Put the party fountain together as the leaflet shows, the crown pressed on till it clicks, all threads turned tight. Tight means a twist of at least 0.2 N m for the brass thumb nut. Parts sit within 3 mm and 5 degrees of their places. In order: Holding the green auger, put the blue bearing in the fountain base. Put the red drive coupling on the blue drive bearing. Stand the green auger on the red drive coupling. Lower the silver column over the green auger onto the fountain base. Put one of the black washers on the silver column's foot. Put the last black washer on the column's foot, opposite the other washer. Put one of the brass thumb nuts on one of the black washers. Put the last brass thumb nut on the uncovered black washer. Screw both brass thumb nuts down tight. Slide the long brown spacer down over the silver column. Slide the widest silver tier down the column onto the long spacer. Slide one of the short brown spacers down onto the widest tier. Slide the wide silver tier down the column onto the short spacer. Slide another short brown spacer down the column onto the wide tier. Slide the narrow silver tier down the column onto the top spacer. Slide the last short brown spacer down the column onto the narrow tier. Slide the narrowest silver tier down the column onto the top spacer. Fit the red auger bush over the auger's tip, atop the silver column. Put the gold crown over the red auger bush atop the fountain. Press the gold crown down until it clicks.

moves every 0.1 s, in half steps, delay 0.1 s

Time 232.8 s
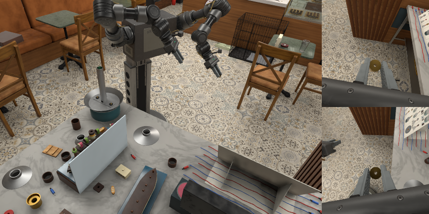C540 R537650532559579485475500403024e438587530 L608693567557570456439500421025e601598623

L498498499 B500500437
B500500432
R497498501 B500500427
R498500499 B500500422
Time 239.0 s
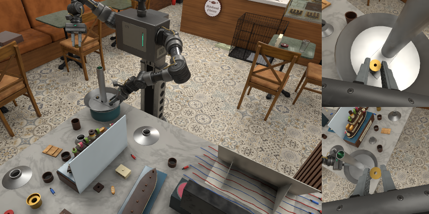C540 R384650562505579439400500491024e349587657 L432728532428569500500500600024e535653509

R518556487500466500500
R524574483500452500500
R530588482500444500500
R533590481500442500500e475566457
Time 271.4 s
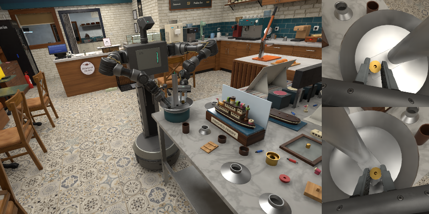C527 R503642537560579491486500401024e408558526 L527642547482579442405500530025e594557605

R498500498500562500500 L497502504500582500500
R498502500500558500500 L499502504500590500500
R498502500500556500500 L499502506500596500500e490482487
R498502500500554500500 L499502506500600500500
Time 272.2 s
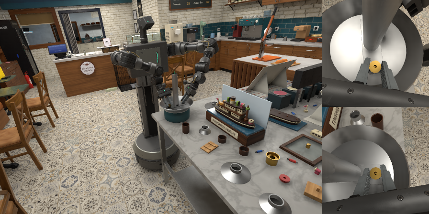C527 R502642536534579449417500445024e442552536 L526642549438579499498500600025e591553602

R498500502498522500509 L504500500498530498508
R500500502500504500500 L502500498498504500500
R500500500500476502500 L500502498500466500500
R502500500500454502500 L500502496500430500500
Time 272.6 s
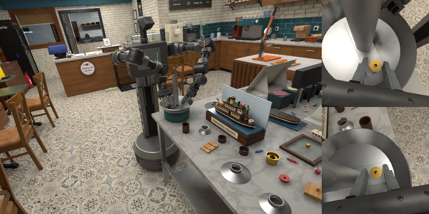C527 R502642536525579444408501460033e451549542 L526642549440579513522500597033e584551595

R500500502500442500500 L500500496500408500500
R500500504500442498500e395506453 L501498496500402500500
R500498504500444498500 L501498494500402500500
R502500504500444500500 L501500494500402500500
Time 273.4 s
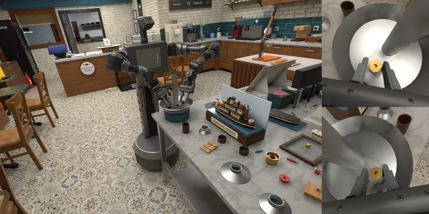C527 R503642537556579476460500408033e417553528 L527642548467579448416500554033e600561612

R500498504500418498500e457500495 L503500496500438500500
R499500506500412500500 L504502498500444498500e423466417
R501498506500406500500 L506500499500446498500
R499500506502406500500 L506500499500446498500
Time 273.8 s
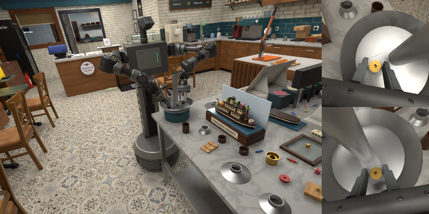C527 R503642538559579513522500403033e409553527 L528642547495579439400500507033e585555595

R497500504502406500500 L506500497500446500500
R495500507500410500500e580496514 L504498498500448498500e378462429
R497498506500426500500 L504498500500456498500e386458444
R499498506500446500500 L504496500500466498500e400458460
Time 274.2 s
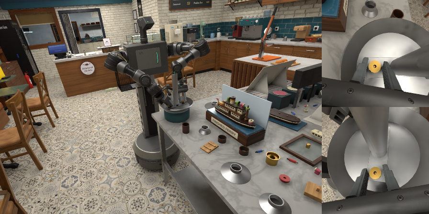C527 R502643538543579544572500430033e420552528 L528642547514579440403499476033e568550584

R498498502500470500500 L504498501502478498500
R498498502 L502500502
hold
hold
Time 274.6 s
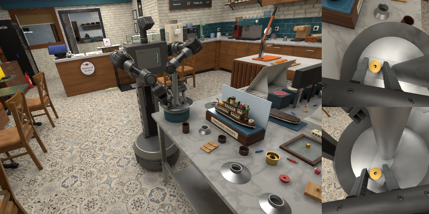C527 R502642539531579553587500451033e429551531 L529642547524579444408500460033e555545579

hold
hold
R500502500500500500481 L500500500500502500481
R500502500500506500500 L500500500500506500500
R502502500500536500500 L500502500500522500500
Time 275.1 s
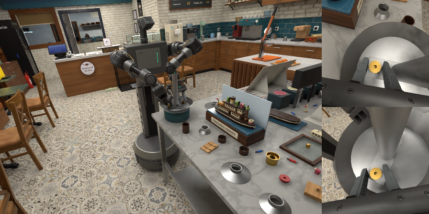C527 R502642539531579553587500450033e429551531 L529642547524579444408500461029e556545579

R504500500500568500500e410522477 L498502500500540500500
R504500498500586500500 L496502500500550500500
R504500498502592500500 L496502500500552502500
R503500496502594500500 L496504502502552502500
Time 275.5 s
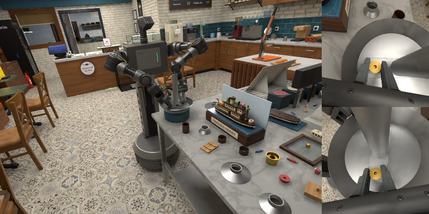C527 R503642538548579537561500421024e415554527 L528642547511579440401501483025e570548585

R501500496502594500500 L496504502502552502500
R501500496502588500500 L498504502502556502500e588532578
R500500496502584500500 L498504502500560502500
R500500498502576500500e545496504 L499502504500566500500
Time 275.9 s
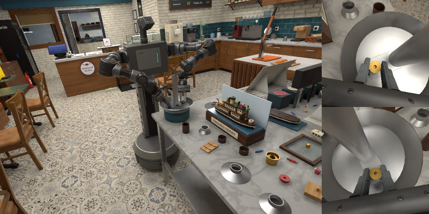C527 R503642537561579500500500400024e406559526 L527642547488579440402500520025e591555601

R500500498502570500500 L499502504500572500500
R498500498500562500500 L497502504502580500500
R498500500500556500500 L499502504502588500500
R498500500500554500500e598478524 L499502506500596500500e491482489
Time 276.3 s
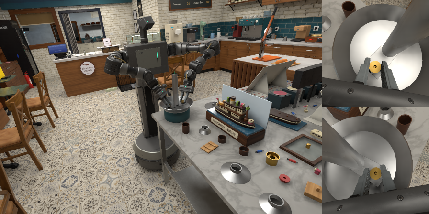C527 R503642536554579470452500412024e417558527 L527642548460579453424500565025e600558612

R498500500500554500500 L499502506500598500500
R498500500500556500500 L501502506500598500500
R496500500500554500500e609476549 L503502506500592500500
R496498500500548500500e599466552 L502500504500578498500e433482432
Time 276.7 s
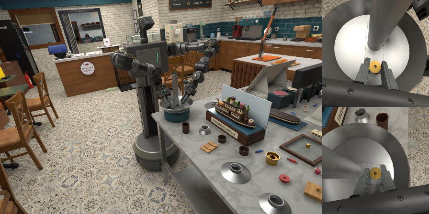C527 R502642536539579453422501437024e436554533 L526642549439579489482500598025e595554605

R498498500498538502510e579466549 L504500501500556498510
R498498502498522502509 L504500500500530498508
R500498502500504500500 L504500498500504498500
R500500500500476500500 L502502498500464498500
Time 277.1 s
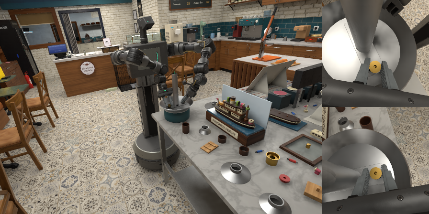C527 R502642536525579444408500460034e451549542 L526642550440579515523500597027e584551595

R502502500500454502500 L500502496500430500500
R500502502500444502500e412500455 L500500496500410500500
R503498506500442500500 L501498496498404500500
R502498504500444498500 L501498496498402500500
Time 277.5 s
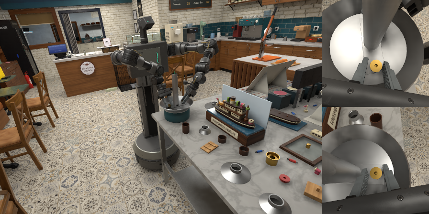C527 R502643536537579452421500438033e441549536 L526643549440579490483499599033e595556606

R500500502502444498500 L501498494500402500500
R500500502502444500500 L503500494500406500500
R500498502500440500500e417512480 L503500494500410498500e485504476
R502498504500434498500 L505500495500420498500
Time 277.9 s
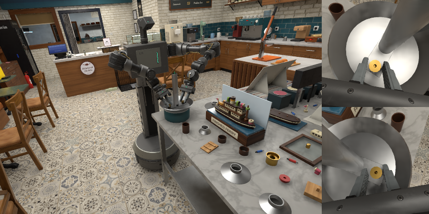C527 R502643537553579470450500413033e421552529 L527642548459579455425500567033e601561614

R503500506502428498500 L506500497498430500500e456482441
R500502504502418500500 L504502498500438500500
R500500504500410500500e482494498 L504500498500442498500
R499498504500406498500 L504498498500446498500
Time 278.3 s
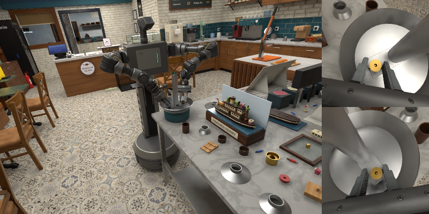C527 R503643538561579499498500400033e409554527 L528643548486579440402499521033e593559603

R497500506500406498500 L504500500500448498500
R497500506500408500500e560498509 L506500499500448498500
R497498506500410500500 L506498497500448498500
R497498504502424502500 L506498497500454498500e390462445
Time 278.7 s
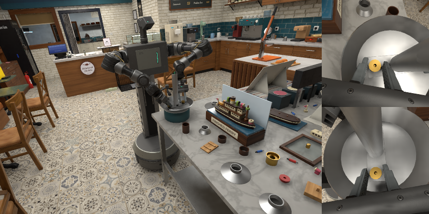C527 R502643538550579536559499419033e415552527 L528642548508579439401499485033e574552587

R499498504500444502481e569500518 L506498499500464498481e404460460
R499500504500470500500
R499502504500496500500 L500500502502496498500
R500500500500534500500 L500500500502520500500
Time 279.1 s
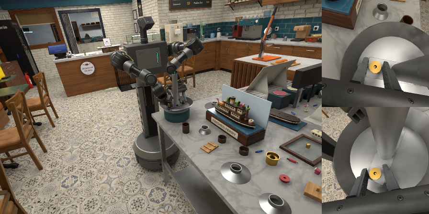C527 R502642539531579553587500450028e428553530 L529642547523579443408499462026e556546579

R504500498500568500500 L498502500502540500500
R504500498500588500500 L498502500502550500500
R503500496502594500500 L496502500502552500500
R503500496502594500500 L496502500500552502500e615534578
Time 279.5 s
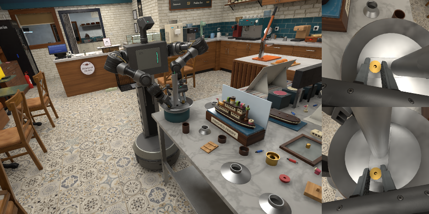C527 R503642538548579537561500421024e414556527 L528642547511579440401500483025e570548585

R501500496502594500500 L496502502500554502500
R501500496502590500500e494510499 L498502502500556502500
R500500496502584500500 L498502502502558502500
R500500498502576500500 L498502502500564500500
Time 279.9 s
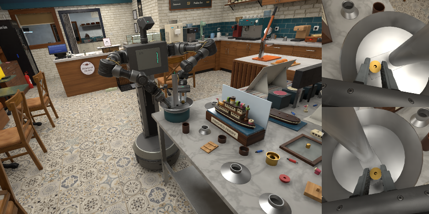C527 R503642537561579500501500400024e405560526 L527642547488579440402500520024e591555601

R498500498502570500500 L498502502500572500500
R498500498500562500500e578484512 L497502504500582500500e527500535
R498500500500558500500 L497502504500592500500
R498500500500554500500 L499502504500596500500
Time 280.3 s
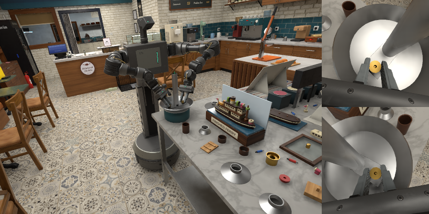C527 R503642536553579471452500412024e417559527 L527642548460579453424500565024e600558612

R498500500500554500500 L499502506502598500500
R498500500500556500500 L501502506500596500500
R498500500500556500500e609474549 L503500506500592500500
R498500500500548500500e597464552 L502500504500578498500e435482430
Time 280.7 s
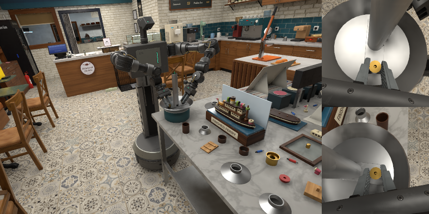C527 R502642536539579453422500437024e436555533 L526642549439579489482500598024e595555606

R498500500498538500500e576464547 L502500502500558498500
R498498500498524500500 L502500500500532498500
hold
hold
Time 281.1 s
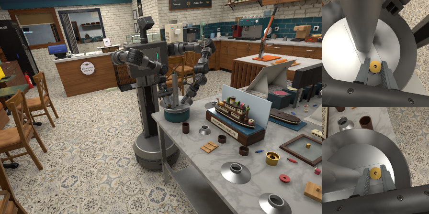C527 R502642536525579444408500460024e451550541 L526642550440579515524500597024e584552595

L504500498500500500500
hold
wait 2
R500500502500500500510 L504500498500498500510
R500500502500494500509 L504500498500492500509
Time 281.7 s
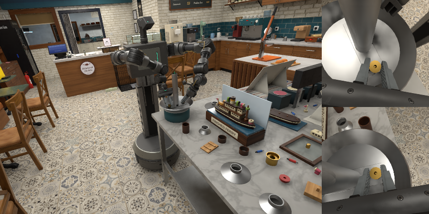C527 R502642536524579444408500461024e451550542 L526642550440579515525500597024e584552595

R502500502500474500500 L501500496500462498500
R502500500500452500500 L501502494500430498500
R502500502500444500500e407500453 L501500496500410500500
R500500504500442500500 L501498496500402500500
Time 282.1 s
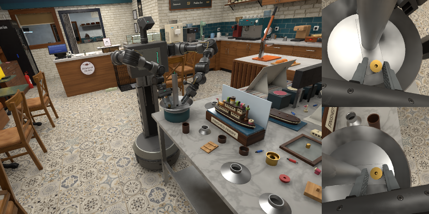C527 R502643536536579450419500442033e444550538 L526643549439579495492500600033e591554601

R500498504500444500500 L501496496498402500500e546522559
R500500504500444500500 L501500496498402500500
R500500502500442500500 L503502494500404500500
R502500502502440498500 L503500494500412500500
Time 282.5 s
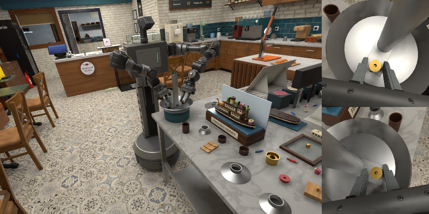C527 R503643537551579467447499415033e425551530 L527643548456579458431500572033e601560613

R502498504502434498500 L505498495498420500500
R500498504502428498500e438506492 L504500498498430498500e454484439
R500498504500420498500 L504500498500438498500
R500498504500412498500 L506500497502444498500
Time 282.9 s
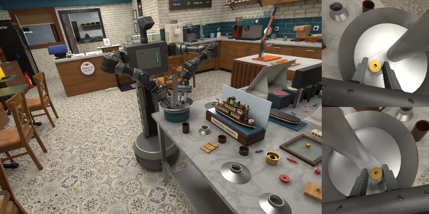C527 R503643537561579494491500400033e410554527 L527642548484579441403500526033e596561607

R499500506502408500500 L506500497500446500500
R499498506500404500500 L506500497500446498500
R497500506500406500500 L506500497500448498500e379456416
R497498506500410500500 L506498499500448498500
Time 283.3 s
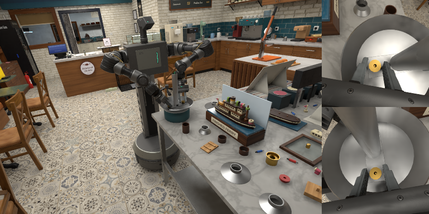C527 R503643538552579532553500415033e411553527 L528643547506579439401499489033e580554591

R495498505502426500500 L506498499500454498500e390462445
R499498504500444500481 L506498499500464498481e406464461
R499500504500470500500
R500500504500496502500 L502500502502496498500
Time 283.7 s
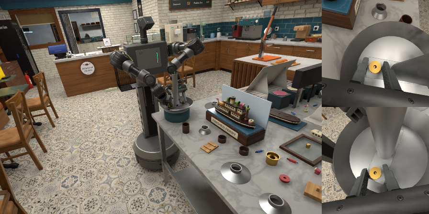C527 R502642539532579553586499449033e427551530 L529642547523579443407499462026e559546580

R500500500500534502500 L500500500502520498500
R504500500500568500500e408522475 L498502500502540500500
R504500498500588500500 L496502500502550500500
R504500498500592500500 L496502500502552500500
